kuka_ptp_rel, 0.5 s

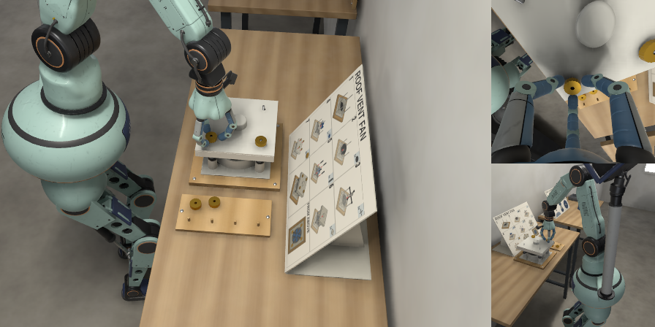R joints 40 10 124 6 40 30, 282 -245 135, -1 0 -100, 27 -96 0, 32, tips 0 -24 147, 21 12 147, -21 12 146. Torso joints 290. Base. Camera 160 -1111 1071, 15 62 -77, 98 -22 1

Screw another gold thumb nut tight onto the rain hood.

PTP_REL {A1 0.31, A2 -0.08, A3 0.35, A4 0.91, A5 -0.48, A6 -65.39}
GRIP(33.1)
